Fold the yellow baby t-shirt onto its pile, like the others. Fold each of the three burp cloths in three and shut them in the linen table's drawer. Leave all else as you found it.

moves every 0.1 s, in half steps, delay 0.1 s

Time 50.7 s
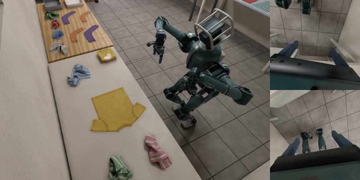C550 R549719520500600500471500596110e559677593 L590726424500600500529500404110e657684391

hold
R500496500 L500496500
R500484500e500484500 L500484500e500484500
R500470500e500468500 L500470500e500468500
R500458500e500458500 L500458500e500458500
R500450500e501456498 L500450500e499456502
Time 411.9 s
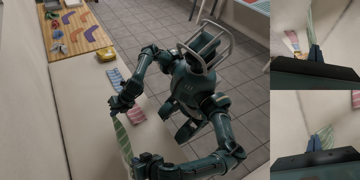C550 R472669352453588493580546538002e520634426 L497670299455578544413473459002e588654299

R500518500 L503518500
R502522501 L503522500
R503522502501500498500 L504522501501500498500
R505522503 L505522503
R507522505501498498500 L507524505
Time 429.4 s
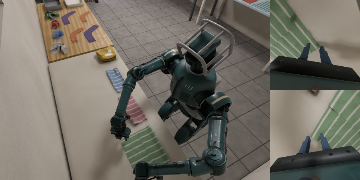C550 R481746355509600499594491468036e501671423 L508747300504600509459509409033e579669298

R495508494498508506500e495512504 L494510498494492501500
R497506498e496508502 L496506499
R498502499499502502500e499500502
L500500500
hold
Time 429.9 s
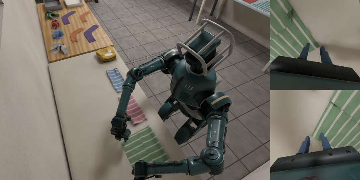C550 R480748354505600498593494463036e500673424 L507749299503600506463506407036e577670298

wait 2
R501504498 L498504499
R501514498 L497514498
R501520498 L494520498
R501522498 L492522497
R501518498 L495518497
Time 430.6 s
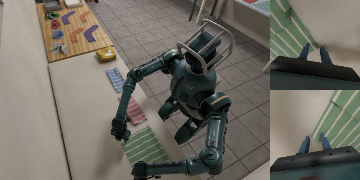C550 R480750354505600498593494463036e500675423 L507751299503600506463506407036e576671299

R501512498 L498512499
R500508500 L500508500
R500506500 L500506500
R500508500 L498506499
L498508499
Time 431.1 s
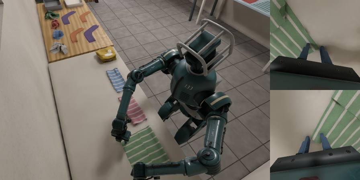C550 R480753353505600497593495463036e501676423 L506754299502600505463506407036e575673299

L500508500500500500500
hold
hold
hold
R500508500501500498495 L500508500500500500495
R503508500
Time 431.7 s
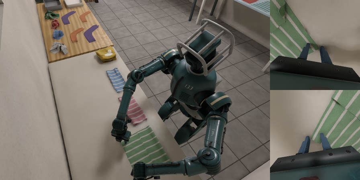C550 R480753353504600498593495463036e501676422 L506754299502600505463505407036e575673299

R507508497500500497493 L503506507503500500493
R510508497
R512506496500500497494 L504508508503500500494
R512508496 L504508508
R510506497500500497495 L504508508502500497494
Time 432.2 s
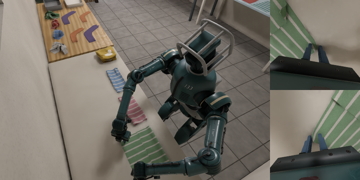C550 R480753353504600498593496463021e501676422 L506754299501600504463504407022e575673299

R510508497
R507508497498500499495 L503506502501500498495
R507508497 L504508505
R504508498501500498497 L503508502500500500497
L504508505
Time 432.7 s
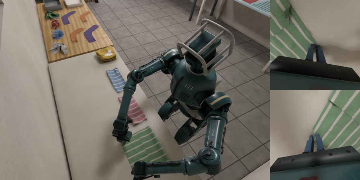C550 R482753353505600497593495463011e501676423 L506754300502600505463505407010e575673299

R504508498500500500495 L503508502500500500495
L503508502
R503508500
L503508500
hold
hold
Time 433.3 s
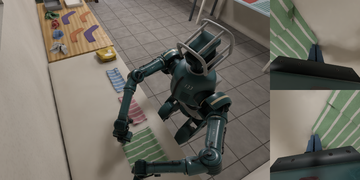C550 R483753352505600497593494463003e501676422 L507754301502600505463505407002e576672298

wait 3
R503506500
hold
hold
R502502501501496498500 L504504501502502497500
R505498503501494496500 L507500500504504498500
R508494503501494496500 L509494501504504498500
R508488503500494497500 L509490504504506498500
R507486505500492497500 L508486503504508498500
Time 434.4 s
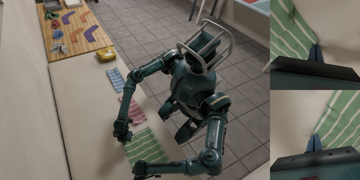C550 R484752353507600498594493466003e501676423 L508754301503600507461507408002e577672298

R507486505499492494500 L508486503504508498500
R508486503499492494500 L509486504504506498500
R509486504499490494500 L509486504504508498500
R510486507501490496500 L509486504505508496500
R510486507501490496500 L511486505505510496500
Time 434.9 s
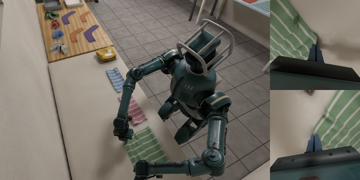C550 R486749354511599497596489473003e499674425 L510750302505599510455511411002e579671297

R511486505500488497500 L514486505504512498500
R513486506498484499500 L514486505500514500500
R513486506499482502500 L514486505497516500500
R513486506500480503500 L515486506497518500500
R514486508502478501500 L517486507499520502500
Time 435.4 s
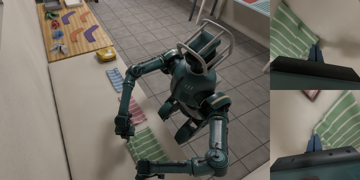C550 R489745355513599499598487486003e498671427 L513746304508599511445513417002e581670296

R516486509502478501500 L517486507499520502500
R516486509500480503500 L517488507499520502500e514486498
R517488510500480503500 L517488507499520502500
R517490510498478506500 L519490508495522504500
R519490508497476510500 L519490508493522507500
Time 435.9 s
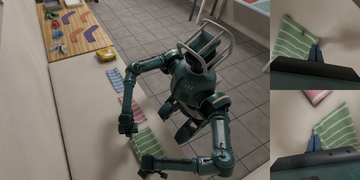C550 R493741358511599502599489505003e498667428 L518742306508599508431511429002e586667295

R519490508496474512500 L519490508492522511500
R517490510495474514500 L521492508494522513500
R519492511497476515500 L521492508491524513500
R519492511497476515500 L520492507491524513500
R519494511496474517500 L520494507491522513500
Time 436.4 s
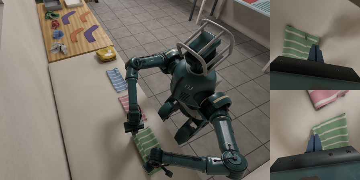C550 R499739360499600499596502528003e498659432 L523740308499600500417499445002e595666293

R519496511494474515500 L521498508491522513500
R519498511494476515500 L521498508491522516500
R517500510491476516500e510468510 L520500507493524517500
R517502510488476516500 L520504507494524518500
R517504510488476516500 L521506508496524519500
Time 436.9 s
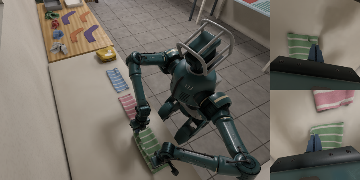C550 R504738363485598491585518549003e500652434 L529739310484599494408483465002e608669291

R520506509488476516500 L521508508495524521500
R520508509486476517500 L520508507495524521500
R519508511486476517500 L519508508496522519500
R517508510487478515500 L519508508496522519500
R517510510488478514500 L519510508496522519500
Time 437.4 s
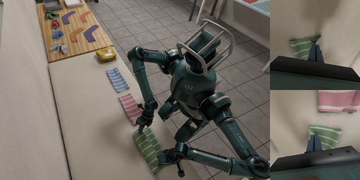C550 R509739365473593474568537563003e503645437 L534741313464593496408464486002e624676291

R519510508488478514500 L519510508496522519500
R517510510486480512500 L519510508499520519500
R517510510486482510500 L517510507502518518500
R516512509487482508500 L517512507503518517500
R514512508487482508500 L515512506502518514500
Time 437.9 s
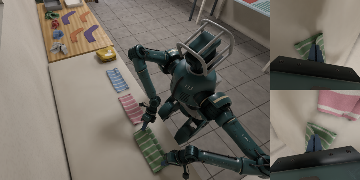C550 R514742368469585458550552569002e502644438 L539743315448585503415448504002e640685296

R515510506485482507500e480524511 L515512506502518514500
R515510506485484507500e481524509 L515512506502516514500e537508521
R514510508487486508500e479530509 L515512506502514514500e532504520
R513512506488486506500e471542516 L514510505502514514500
R511512505491486506500e471546521 L513510506502514514500
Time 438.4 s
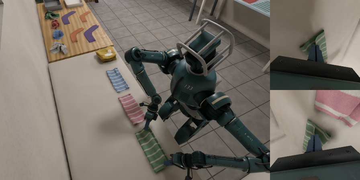C550 R518745370471577443535564568002e497651441 L543746317438578514424437516002e650688301

R510510507491488506500e472544522 L513512506502514511500
R511510505491488506500e477542518 L511510505501512508500
R508510506491490506500e481536516 L509508504501510508500e510496507
Re490522510 L506506502501506506500
hold
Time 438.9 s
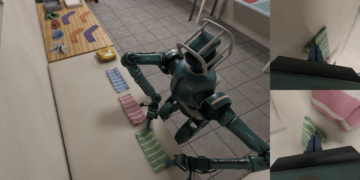C550 R520748372475570433524571566002e490662446 L546749318433571523433429523002e656689305

hold
R500500500
R500500500500500500513 L500500500500500500513
hold
hold
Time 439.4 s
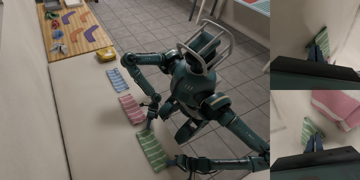C550 R521748372475569433523572565011e490663447 L547749318433570524434429523008e656689305

hold
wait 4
R502500501
R504500505 L506500499
R506500509e492514511 L512500496
R506500512e488520516 L515498496
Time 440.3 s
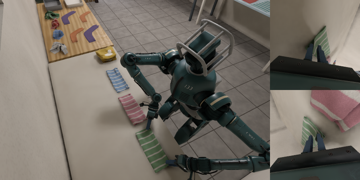C550 R521748372475569433523572565015e490663447 L548749318433570524434429523015e656689305

R507500515e488518516 L515498496
R508498516e490518517 L516500494
R507498515e490516517 L518500496
R507498515e490514517 L516498494
R505496513e494516515 L515496496
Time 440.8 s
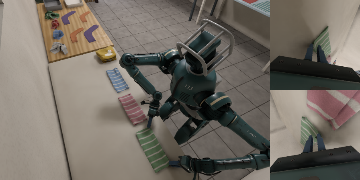C550 R523748376475569433523572565015e487668451 L552749317433570524434429523015e661690309

R504496515 L513496495
R502494514 L509494494
R496492512500502500500 L506492495498502496500
R495488511500504500500 L505490493496502492500
R494476508500506500500 L502480494495504489500
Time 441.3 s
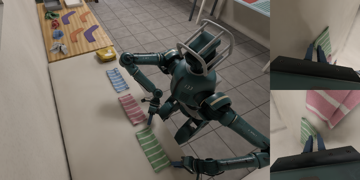C550 R523746380474569433524572565015e486670455 L555747315434572523433430525015e664691312

R495466507500508500500 L502472494496504485500
R493460507500510500500 L499466494494504484500
R491458509498512499500 L498464496494504484503
R490464510498514499500e506468509 L497464498493506485500
R486472512499516502506 L494466498493506485504
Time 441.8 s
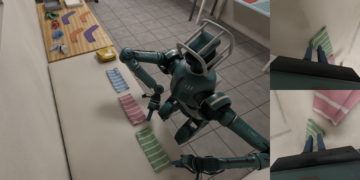C550 R522736382469569435530572562015e487663458 L555739314445581522425441530018e660689308

R478476514498522503500 L488470499492506484500
R470480518495526504510 L484474501493506483504
R461482521495528504500 L478474504494504484500
R451484524497530505503 L471474506493504485504
R443486526497530505500e499492522 L465476507492506487500
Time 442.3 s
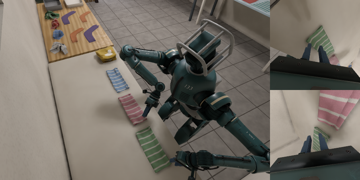C550 R514730387453566442541575552028e488660460 L551731314459589519419455537029e650686301

R437488527495528507504e498492528 L461478509493506485504
R434488527495526507500e496496537 L459480513493504485500
R433490529495524504503e499500543 L456480513494504488503
R433492529495524504500e498500540 L456482513494504488500
R433494529497522505503 L457482512495504489503
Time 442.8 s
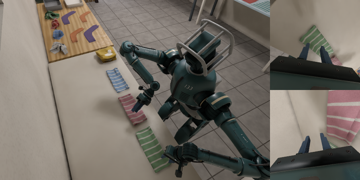C550 R497727395437561453548579537035e487658469 L540725317471595514416468544037e630680293

R434496527498520503500 L459484513495504489500
R437498527498518503500 L459486513495504489500
R444498524498518503500 L462488512496504492500
R452498520498514503500 L469490510496502495500
R472498512499508502500 L482494504498500496500
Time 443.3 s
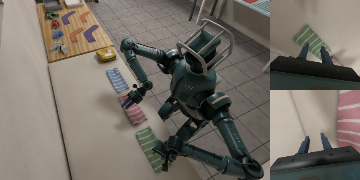C550 R480726402427558463552581526038e487660479 L529722320481598511415478548040e612674290

R489500505500504500503 L494498501498500499503
L500502500500500500500
hold
hold
hold
B499499500
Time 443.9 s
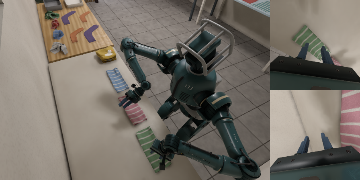C550 R478726403426558465552582525041e487660481 L527721321482598510415479548043e608673290

B495496500
B488492500
B482487500
B476483500
B471480500
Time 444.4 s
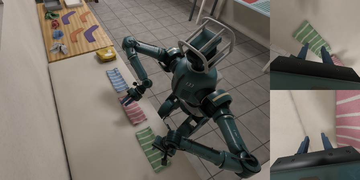C550 R481726409426558465552582525041e490660486 L531721327482598510415479548043e611673295

L502498501 B466476499
B462473499
B458470500
B455468500
L500500500 B451465499
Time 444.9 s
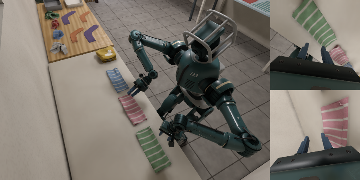C550 R493726430426558465552582525041e502660506 L543721348482598510415479548043e622673315

B449464499
B447463500
B447462500
B446462499
B447462499
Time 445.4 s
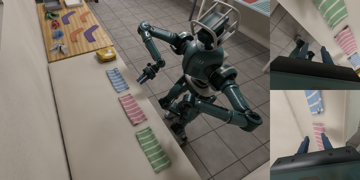C550 R510726461426558465552582525041e518660536 L560721379482598510415479549043e638673345

B448463499
B450464500
B452466500
B455468500
B459471499
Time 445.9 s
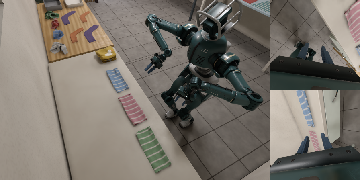C550 R527726490426558465552582524041e535660566 L576721408482598510415479549043e655673375

B464474499
B468477500
B473481500
B478485500
B485489500
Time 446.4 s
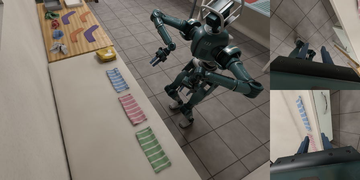C550 R538726510426558466552582524041e547660586 L587721427482598510415479549043e666673395

B491493500
hold
hold
hold
R493508503498498499500
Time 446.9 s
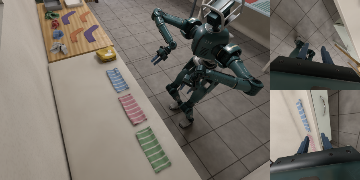C550 R539726513426558466552582524041e550660591 L589721431482598510415479549043e669673400

R489518509497494498497
R482524514497494498500
R481528513497492498500
R479530512495492497500e502532546
R478530514495492497500e504548557
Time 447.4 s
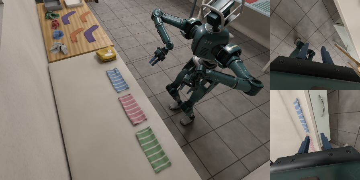C550 R535732515429558460552581525038e550664598 L589721431482598510415479549043e669673400

R475532514495490497500e509552560
R476534513493490495497e513556558
R484532506493490495500e518584562 Le500498500
R483526507495492497500e528608564
R481522513497494498500e536602557
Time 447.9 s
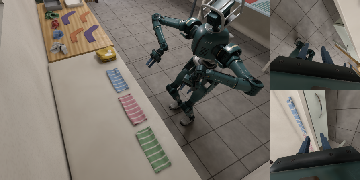C550 R530740518435559451554580525035e553680613 L589721431482598510415479549043e669673400

R477526515497494498500e539584549
R474534513495492497500e537566541
R468540514493490495500
R468542514493488495500
R469542510492488497497e516514516
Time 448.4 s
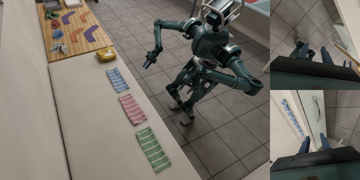C550 R523749522441558444554580526035e562700625 L589721431482598510415479549043e669673400

R470544508493492500500e520538509
R469544510496496502500e523550506
R469544510498498503500e522550501
R468542507496498502500e518542498
R468540507496498502500e513536495
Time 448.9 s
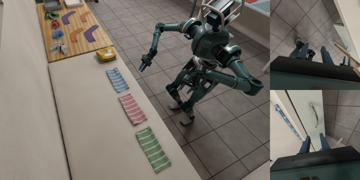C550 R514760524444555438552581525032e567709627 L589721431482598510415479549043e669673400

R470540508498496503497e510530493
R471538506498496503500e507526490
R473536503496498502500e504524488
R473534503496498502500e503524485
R474532501e506524487
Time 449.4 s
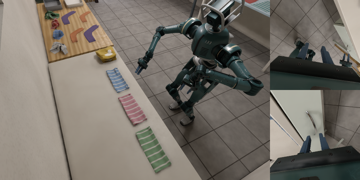C550 R506771526445552435550583524029e569717625 L589721431482598510415479549043e669673400

R474528501498498503500e504524483
R480528501e503520485
R480522503499500502500e499514487
R487518501e500510490
R493508500e499506494
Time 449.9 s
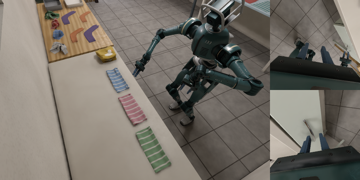C550 R500778526445550433548585523029e570722621 L589721431482598510415479549043e669673400

hold
hold
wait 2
R502496497
R503492492499498502500
R501492491
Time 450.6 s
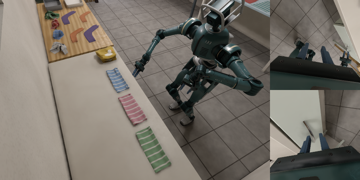C550 R500778526445550433548585523029e570723620 L589721431482598510415479549043e669673400

R500494490498500499500e503508495
R501496488
R501496488500500500497
R497496490499500502497
R494500491e500508490
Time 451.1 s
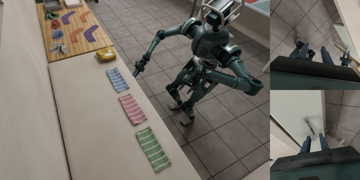C550 R500777523445549432548585523026e570725619 L589721431482598510415479549043e669673400

R494506491e501510488
R494506491e501508491
R493506493e500508490
R492506494e500506490
R493506495e499506492
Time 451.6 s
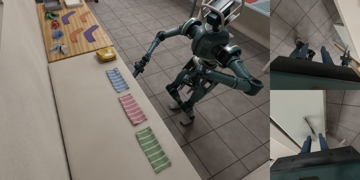C550 R498777520445549432548585522026e570727616 L589721431482598510415479549043e669673400

R497504498e501504496
Re501502498
hold
hold
hold
R500500500500500500491
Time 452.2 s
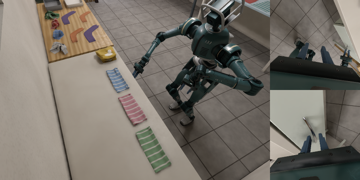C550 R497778520445548432548585522026e570728615 L589721431482598510415479549043e669673400

R500502497500500500483
hold
R500502497500500500484
R498504499
hold
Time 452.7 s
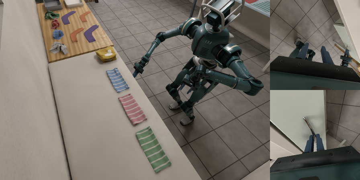C550 R497778520445548432547585522010e570728614 L589721431482598510415479549043e669673400

hold
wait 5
R498504499500500497500
hold
hold
hold
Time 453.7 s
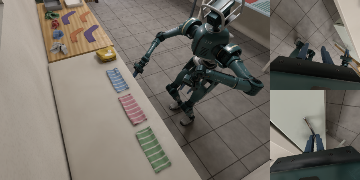C550 R497778519445549432547585523010e569727614 L589721431482598510415479549043e669673400

R504504501
R510504503
R515504506
R521504508
R525504510
R528504512
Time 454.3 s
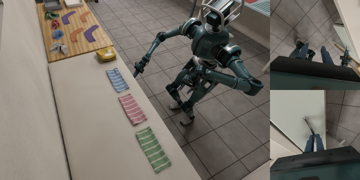C550 R499778520445548432546585523010e571728616 L588721431482598510415479549043e669673400

R528504512
R528504512
R528504512
R528504512
R528504512
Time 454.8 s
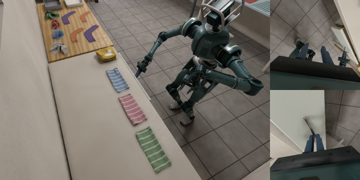C550 R505778523445548432546586523010e576730620 L589721431482598510415479549043e669673400

R528504512
R530504514
R531504515
R531504515
R531504515
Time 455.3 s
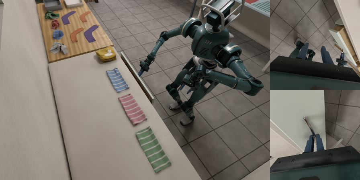C550 R512778527445548432546586523010e581731625 L589721431482598510415479549043e669673400

R531504515
R533504516
R533504516
R531504515
R531504515
